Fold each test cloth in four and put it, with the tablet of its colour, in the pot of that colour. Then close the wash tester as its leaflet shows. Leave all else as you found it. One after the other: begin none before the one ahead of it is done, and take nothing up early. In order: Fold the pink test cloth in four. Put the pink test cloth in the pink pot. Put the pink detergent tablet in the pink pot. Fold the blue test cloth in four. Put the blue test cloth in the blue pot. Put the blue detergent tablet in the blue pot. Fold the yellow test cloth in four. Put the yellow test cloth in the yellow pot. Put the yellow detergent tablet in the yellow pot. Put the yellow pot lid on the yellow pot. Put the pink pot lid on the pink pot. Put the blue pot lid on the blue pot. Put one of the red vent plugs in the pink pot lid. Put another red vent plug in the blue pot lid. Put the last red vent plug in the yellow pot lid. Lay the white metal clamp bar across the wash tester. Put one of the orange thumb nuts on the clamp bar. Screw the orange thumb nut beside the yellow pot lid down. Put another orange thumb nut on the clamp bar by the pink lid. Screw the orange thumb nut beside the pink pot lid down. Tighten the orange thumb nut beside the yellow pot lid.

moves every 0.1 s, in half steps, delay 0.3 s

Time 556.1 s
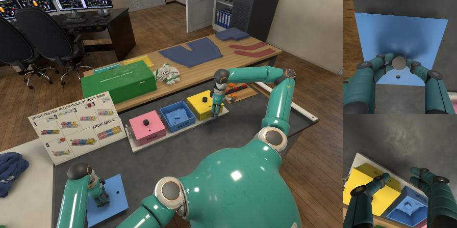C546 R555674419500600500453500412044t500469645i512530647m488530646e629626420 L414690320500600500462500592022t500520646i512480647m488481646e430643249

L557464555500522498500t500479491
L563468559498520498500
L567470563500520500500
L569472565500522500500
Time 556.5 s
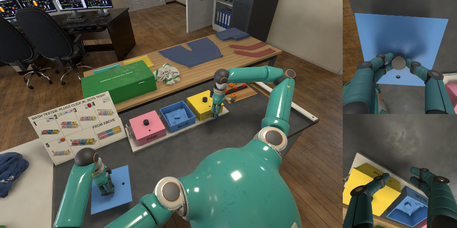C546 R554674419500600500453500412044t500469645i512530647m488530646e629626420 L424681329499600501477499597022t500520645i512480647m488481646e423639258

L569476563500522498500
L565480563500520498500
L561482561500520498500
L557484559500524498500
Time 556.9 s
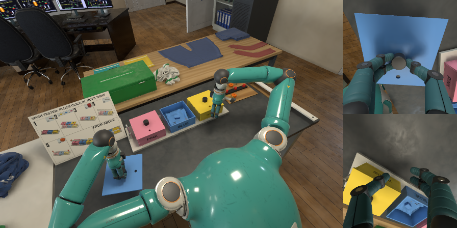C546 R554674419500600500453500412044t500469645i512530647m488530646e629626420 L438674343499600500493500600022t500520645i512480647m488481646e415634277

L555486559502526500500e498472586
L555488559502526500500
L555486561500526500500
L555488561500526498500
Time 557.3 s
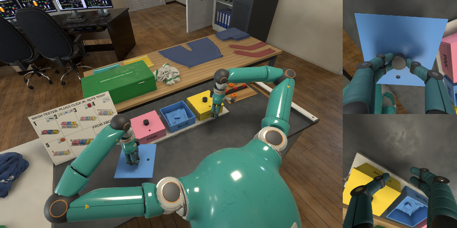C546 R554674419500600500453500412044t500469645i512530647m488530646e629626420 L452671356500600500510500599022t500520645i512480647m488481646e412628298

L557490561500528498500
L555490561500528500500
L555490563502526500500
L553492565502526498500e534486578
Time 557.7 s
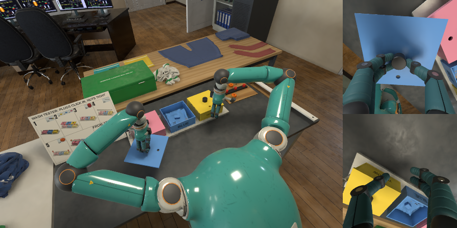C546 R554674419500600500453500412044t500469645i512530647m488530646e628626420 L464668370500600500530500595022t500520645i512480647m488481646e415624318

L553492565500526498500e539486574
L551492564502526500500
L547494566502528500500
L543496566502528500500
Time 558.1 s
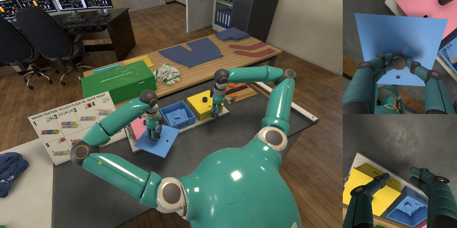C546 R554674419500600500453500412044t500469645i512530647m488530646e629626420 L476666384500600499549500587022t500520645i512480647m488481646e423621337

L541498566502526500500
L539498570500526500500
L536500576500524500500
L534504582502524500500
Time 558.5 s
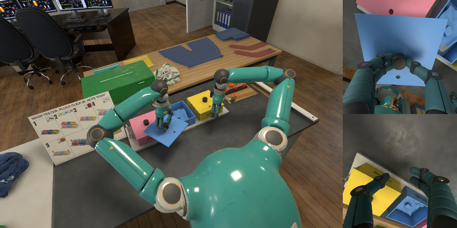C546 R554674419500600500453500412044t500469645i512530647m488530646e628626420 L486665398500600500566500575022t500520645i512480647m488481646e432622352

L530506588502524500500
L526506587502524500500
L520508583502524500500
L514512575502524500500
